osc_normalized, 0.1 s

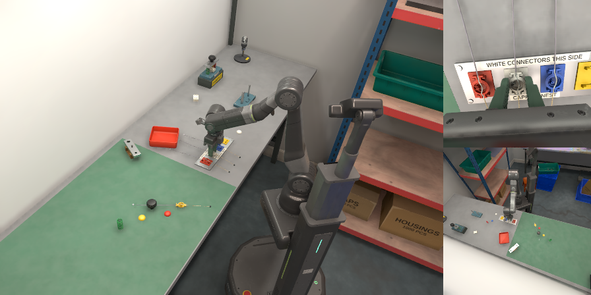R 311 356 23, 0 0 -100, 77 -64 0, 26. Base. Camera -987 702 1228, 72 -22 -66, -22 -97 8

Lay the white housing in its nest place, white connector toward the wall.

[0.000, 0.000, 0.000, 0.000, 0.000, 0.000, 0.27, 0.000, 0.000, 0.000]
